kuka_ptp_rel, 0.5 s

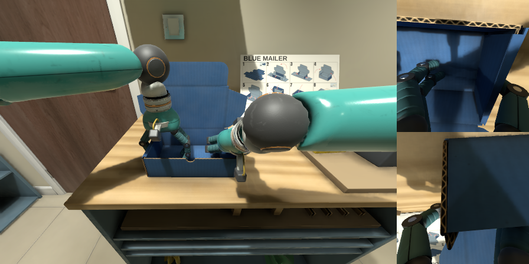R joints 60 40 -74 110 14 -76 -1, 509 -82 33, 70 5 -71, -3 100 4, 21, tips 0 -20 130, 12 21 131, -12 14 131. L joints 66 32 -58 82 63 -88 -32, 496 89 18, 3 -2 -100, 0 100 -2, 77, tips 0 48 145, 12 -51 146, -12 -42 146. Torso joints 480. Base. Head 0 31. Camera 197 0 277, 85 0 -52, 0 -100 0

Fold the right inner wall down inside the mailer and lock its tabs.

R: PTP_REL {A1 -1.24, A2 2.05, A3 0.27, A4 0.46, A5 -1.06, A6 4.73, A7 -0.03}
R: GRIP(0.0)
R: SET_thumb({thumb_x 0.0, thumb_y 15.6, thumb_z -8.9})
R: SET_index({index_x 0.0, index_y -12.8, index_z -7.0})
R: SET_middle({middle_x 0.0, middle_y -9.1, middle_z -6.8})
L: GRIP(62.3)
